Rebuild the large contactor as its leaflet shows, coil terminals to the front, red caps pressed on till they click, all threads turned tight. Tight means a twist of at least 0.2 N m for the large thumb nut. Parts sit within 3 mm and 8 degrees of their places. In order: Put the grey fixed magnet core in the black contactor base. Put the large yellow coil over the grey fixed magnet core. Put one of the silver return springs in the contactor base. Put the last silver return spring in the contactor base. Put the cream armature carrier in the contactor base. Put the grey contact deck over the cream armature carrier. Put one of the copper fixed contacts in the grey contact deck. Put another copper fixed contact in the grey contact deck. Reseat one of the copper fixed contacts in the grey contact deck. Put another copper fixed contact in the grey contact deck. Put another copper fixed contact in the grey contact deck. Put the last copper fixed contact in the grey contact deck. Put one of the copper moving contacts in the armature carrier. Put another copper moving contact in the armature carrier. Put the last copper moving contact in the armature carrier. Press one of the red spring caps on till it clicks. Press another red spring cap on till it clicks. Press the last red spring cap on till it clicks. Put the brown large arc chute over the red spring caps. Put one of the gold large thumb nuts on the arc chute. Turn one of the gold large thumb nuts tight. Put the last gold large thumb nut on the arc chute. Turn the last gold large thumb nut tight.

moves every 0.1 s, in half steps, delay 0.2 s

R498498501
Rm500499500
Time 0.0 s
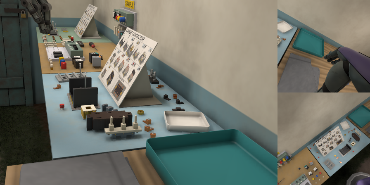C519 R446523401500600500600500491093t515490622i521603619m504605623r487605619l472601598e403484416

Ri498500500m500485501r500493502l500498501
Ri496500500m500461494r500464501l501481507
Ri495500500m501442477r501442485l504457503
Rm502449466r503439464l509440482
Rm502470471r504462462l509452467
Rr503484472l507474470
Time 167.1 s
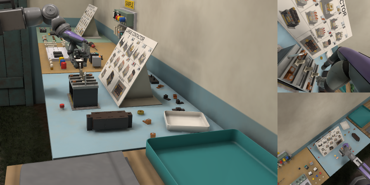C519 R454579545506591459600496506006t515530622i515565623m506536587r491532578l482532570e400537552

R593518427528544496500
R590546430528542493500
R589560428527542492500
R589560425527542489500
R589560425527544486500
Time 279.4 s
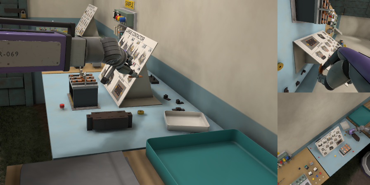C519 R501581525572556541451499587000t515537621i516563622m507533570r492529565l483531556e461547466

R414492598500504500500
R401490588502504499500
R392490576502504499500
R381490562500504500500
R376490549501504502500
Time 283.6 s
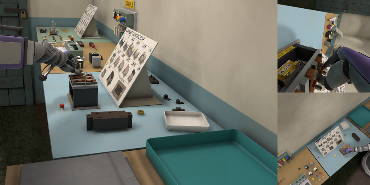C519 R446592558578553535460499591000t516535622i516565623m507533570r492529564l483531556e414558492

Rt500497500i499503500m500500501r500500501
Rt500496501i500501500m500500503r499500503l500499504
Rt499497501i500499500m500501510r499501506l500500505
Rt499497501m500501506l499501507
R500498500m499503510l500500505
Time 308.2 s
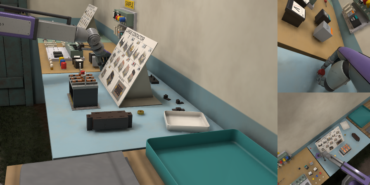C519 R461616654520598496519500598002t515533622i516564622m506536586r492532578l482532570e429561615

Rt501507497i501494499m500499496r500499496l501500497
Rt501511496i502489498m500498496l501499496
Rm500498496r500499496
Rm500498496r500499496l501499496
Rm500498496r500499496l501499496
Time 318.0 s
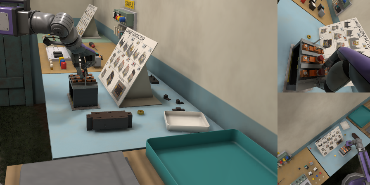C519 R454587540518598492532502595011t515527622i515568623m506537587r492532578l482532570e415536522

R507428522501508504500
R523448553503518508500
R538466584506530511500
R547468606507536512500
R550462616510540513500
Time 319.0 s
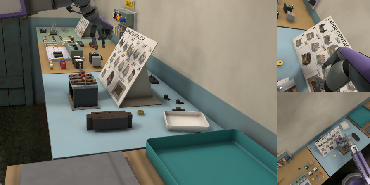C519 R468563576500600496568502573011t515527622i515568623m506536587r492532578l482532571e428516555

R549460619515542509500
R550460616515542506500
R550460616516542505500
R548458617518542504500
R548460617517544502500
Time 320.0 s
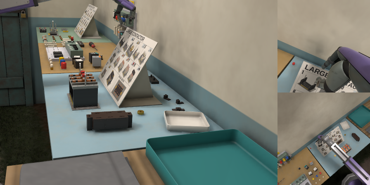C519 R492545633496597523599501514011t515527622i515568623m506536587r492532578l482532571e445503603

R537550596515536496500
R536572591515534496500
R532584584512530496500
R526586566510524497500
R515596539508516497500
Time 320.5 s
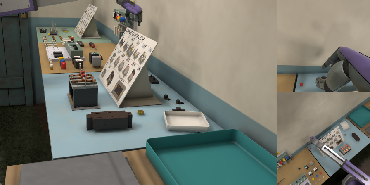C519 R504555662508593536598500479011t515527622i515568623m506536587r492532578l482532571e452515634

R505612513503508498500
R498624497
R498632494
R499630496
R499624496
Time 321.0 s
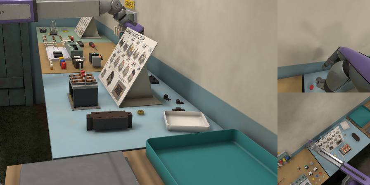C519 R507582669512591539595500470011t515527622i515568623m506536587r492532578l482532571e452540640

R498608497
R498582497
R498550497
R498522497
hold
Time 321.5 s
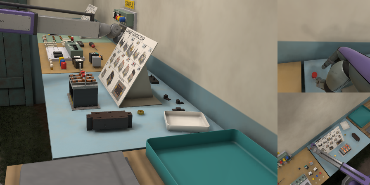C519 R507609669512591539595500470011t515527622i515568623m506536587r492532578l482532571e453562640

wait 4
R499496498
hold
hold
R505502509500498500500
R510508520
R512512521500498500500
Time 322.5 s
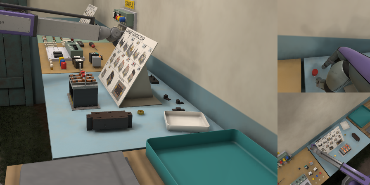C519 R507611669512591539596500470011t515527622i515568623m506536587r492532578l482532571e453562640

R509510515
R503512508
R498516501t500501500i500497500
R499512498t500504500i501494499
R499504498i501494499
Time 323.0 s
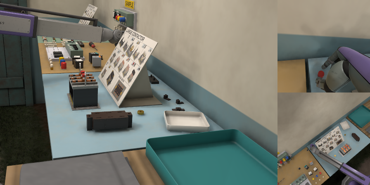C519 R509615673512592539596500471010t515527622i515568623m506536587r492532578l482532571e455566643

Rt500504500
Rt500504500i500501500
Rt500504500
Rt500499500i499505501
Rt501503499i500501500m500500499r500499499l501500499
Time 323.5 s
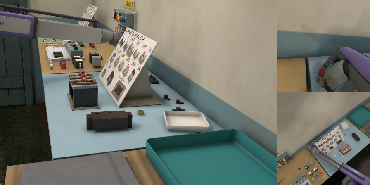C519 R509616673512592539596500471003t515532622i516564622m506536587r492532578l482532571e456567643

Rt501508497i501494499m500498496r500499496l501500497
Rt501512496i501489498l502499496
Rm500498496r500499496l502499496
Ri501491498m501498496r500499496l502499496
Rm501498496r500499496l501499496
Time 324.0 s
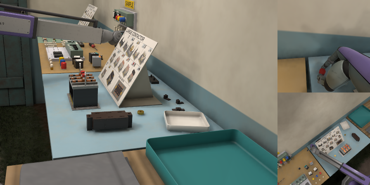C519 R509616673512592539596500471000t515536621i516564622m506534583r492531575l483531566e456567643

Rt501509497m500499496r500499496l501499496
Rm500499496r500499496l501499496
Rm500499496r500499496
Rm500499496r500499496l500500498
Rt501510497m500499496r500499496
R498486497
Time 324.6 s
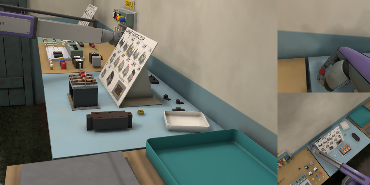C519 R509616673512592539596500471000t515535621i516563622m507532576r492529569l484530560e456567643

R498466497m500500497r500500496l500501499
R498436497
R496408498
R492382496t501509497m500501498r499501498l501501499
R489368493
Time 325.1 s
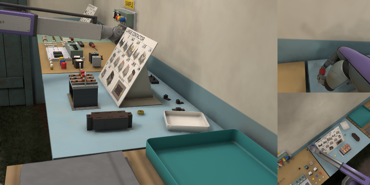C519 R509608673512592539596500471000t515536621i516564622m507532572r492528565l483530557e455562643

R487362490
R484362489
R479362486
R472362481
R462374474
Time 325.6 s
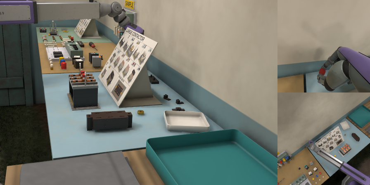C519 R506576671512591539596500471000t515536621i516564622m507533570r492529564l483531556e453535641

R451396467
R433430456
R410464440
R399504432
R404544435
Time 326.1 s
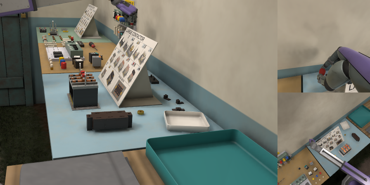C519 R492550661512591539596500471000t515536621i516563622m507533570r492529564l483531556e438510632

R416580444
R426600451
R438598457
R449580464
R466552476
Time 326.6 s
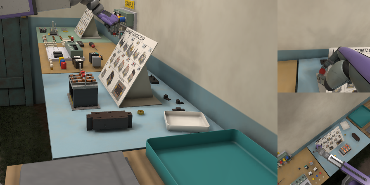C519 R472568648512591539596499471000t515536621i516563622m507533570r492529564l483531556e418526618

R482524486
hold
R499498498
hold
hold
hold
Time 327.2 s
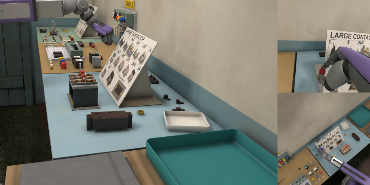C519 R468575645512591539596500471000t515536621i516563622m507533570r492529564l483531556e414532615

B499497500
B496488500
B492475500
B488462500
B485451500
B484445500
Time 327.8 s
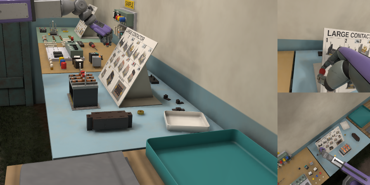C519 R465576638512592538596500471000t515536621i516563622m507533570r492529564l483531556e410532605

B483441500
B483443499
B483446499
B485452500
B488462500
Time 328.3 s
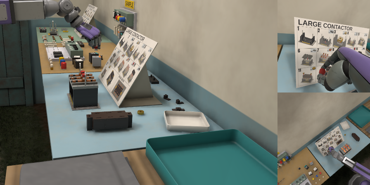C519 R453575608512591539596500471000t515536621i516563622m507533570r492529564l483531556e399532576

B493476500
B497489500
hold
hold
hold
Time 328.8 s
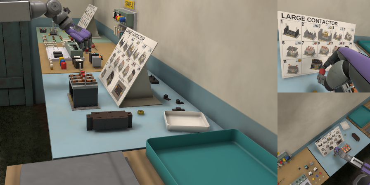C519 R448575595512591539596500471000t515536621i516563622m507533570r492529564l483531556e394532565

hold
R499496476500498500500
R499498453500496500500
R498498423502494499500
R496496404502494499500
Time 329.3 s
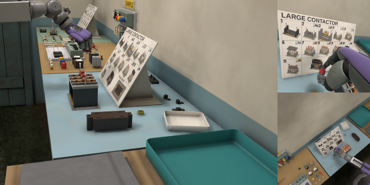C519 R448575593512592538596500472000t515536621i516563622m507533570r492529564l483531556e394532561

R495494390500494500500
R497494388500492500500
R497508398500492500500
R497522418
R499538447500498500500
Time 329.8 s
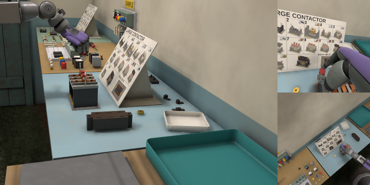C519 R447575569510591540597499478000t515536621i516563622m507533570r492529564l483531556e392532538

R499542473500498500500
R499530488
hold
hold
R499498498
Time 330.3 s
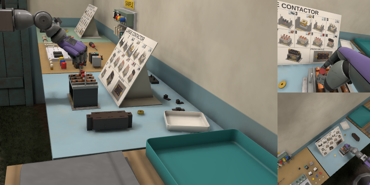C519 R447583559509591540598500480000t515536621i516563622m507533570r492529564l483531556e392538532

hold
hold
hold
R499500498
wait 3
R498500497
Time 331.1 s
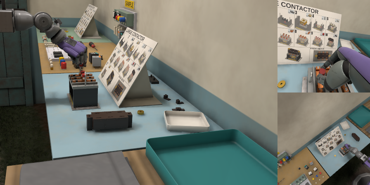C519 R447583559509591540598500480000t515536621i516563622m507533570r492529564l483531556e392539532

R498502497503502498500
R498506497
R499508498
R500508497502500499500
R499510498
R499510498
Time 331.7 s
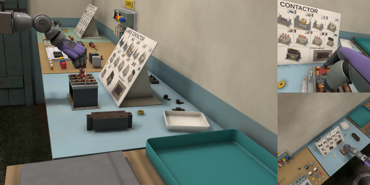C519 R447585559510590542598499479000t515536621i516563622m507533570r492529564l483531556e391541531

R499510498
R499508498
R499508498
R499508498
hold
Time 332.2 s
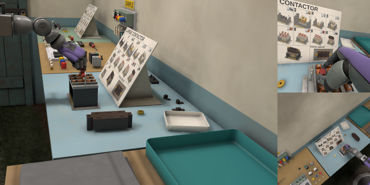C519 R447588559510590542598499479000t516536621i516563622m507533570r492529564l483531556e391543531

hold
hold
Rt502517493i503483495m500500501l501500502
R500500497t503526487i505473490
R500504497t503527486i505472490
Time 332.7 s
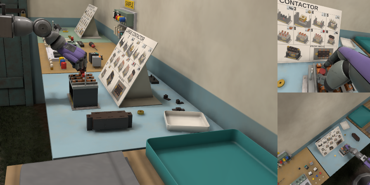C519 R447588559510590542598499479000t516536621i516563622m507533570r492529564l483531556e391543531

R499506498m500500499l500500501
R499506498r500500498
R500508497l501500500
R500510497
R500510497
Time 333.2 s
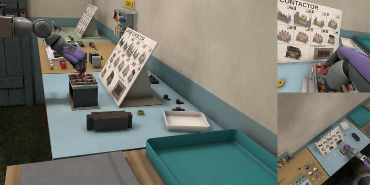C519 R447589559510590542598499479000t517537620i516562622m507533570r492529564l483531557e391544531

hold
hold
R499504496
R499500496
R499496496t500525487
R500494497
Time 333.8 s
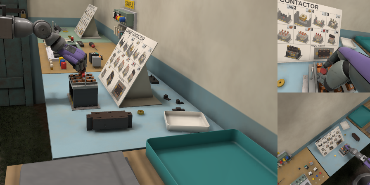C519 R447590559510590542598499479000t518537621i516561622m507533570r492529564l483531556e391545531

hold
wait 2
Rt500514494i502487496r500500499
Rt501500500i500501500r500500501l500500501
Rt501500500r499500500l499500500
Rt501500500r500500499l501500500
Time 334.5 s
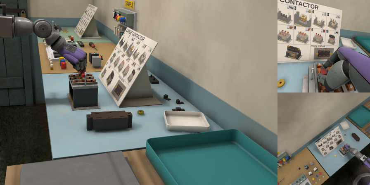C519 R447589560510590542598499479000t516536621i516561622m507533570r492529564l483531556e391544531

Rt500500499i499500500r500500499l501500500
Ri500501500l501500500
Rt499496499i499504500m500500501r500500501l500500501
Rt498492500i499507500m500502505r499501507l500500502
Rt498492501m500501510r499501506l500500507
Rt499496501i500502501m500500509r499502509l500501510
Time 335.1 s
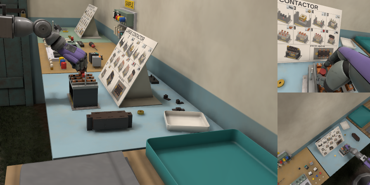C519 R447589559510590542598499479005t516530621i515567622m507533572r492529566l483531557e391544531

Rm499501509r500501507l499502508
Rm499502507r500501503l500500502
Ri500499500r500501503l500501502
Rm500501503l500500505
Rm500501502
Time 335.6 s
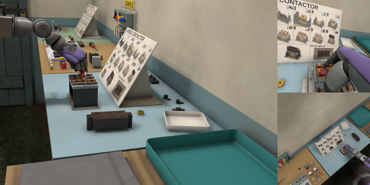C519 R447589559510590542598499479011t515526622i515569623m506535585r491531576l482532566e391544531

R499494498t500499500i500501500
R497472500t500495500i500505500
R498450497t500492500i500508500
R506444482498506501500t500490500i500511500
R519456460494516502500t500489500i500511500
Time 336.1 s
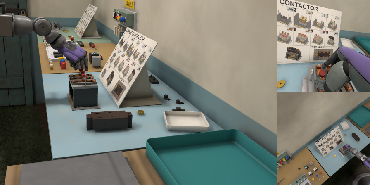C519 R447584559510590542598499479017t515522622i515573623m506536587r491532578l482532570e391540531

R534472430488530504500t500488500i500511499
R545480409485542507500t500489500i500510499
R555480391482550509500
R558482386480552510500
R560496382481554512500
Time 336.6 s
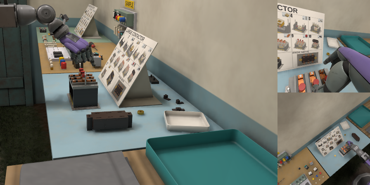C519 R455578545515594532591500458040t515507622i515588622m506536587r491532578l482532570e396533529

R560516385483554514500
R558542389484552515500
R554560394484548515500
R554568397487546515500
R554570397488548517500
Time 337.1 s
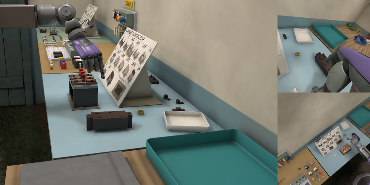C519 R469582516513598512564501423043t515505622i515590622m506536587r491532578l482532570e416532524

R554564397489546516500
R550560405491542515500
R535556427494532512500
R521550456496520508500
R507532479
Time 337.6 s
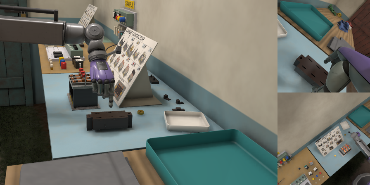C519 R483599491501600501530500405043t515505622i515590622m506536587r491532578l482532570e445547513

hold
R498500497
hold
hold
R498508504500502500500
R498516507
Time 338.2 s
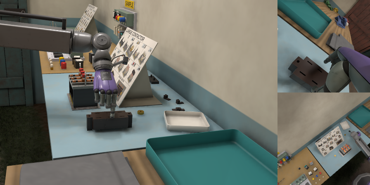C519 R484603489500600500526500404043t515505622i515590622m506536587r491532578l482532570e448551511

R498520507
R498518504
R498518501502500499500
R497518500t500501500i500498500
Rt500504500i500495500
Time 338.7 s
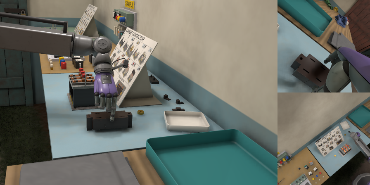C519 R484608490500600500525500403043t515505622i515590622m506536587r491532578l482532570e449555513

hold
R499498498i500495500
Rt500502500i500494501
Ri500491501
Rt500502500i500495500
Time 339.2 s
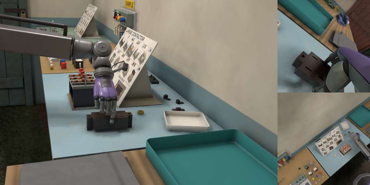C519 R484610490500600500525500403036t515509622i515584622m506536587r491532578l482532570e449556513

Rt500504500i500493500m500500499
Rt500517499i501483499m500499496r500499496l501500498
Rt502527495i503471496m500498496l502499496
Rt502531493i503468494m500498496r500499496
Rt502533492i503467493m500498496r500499496l502500496
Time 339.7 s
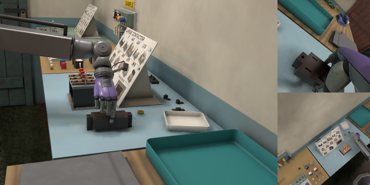C519 R484610490500600500525500403033t515510622i515579623m506535584r491531576l482531568e449556512

Rm500498496r500499496l502499496
Rt502531492i504467493m500499496r500499496l501499496
Rm500499496r500499496l501499496
Rm500499496r500499496
R498490497t502531492m500499496r500499496l501500498
